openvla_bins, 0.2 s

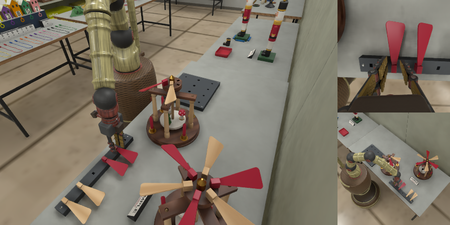R -232 153 882, -3 73 68, -41 61 -68, 34. Base. Camera 726, -3 -75 -66

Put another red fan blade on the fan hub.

128 128 128 128 128 128 0 128 128 128
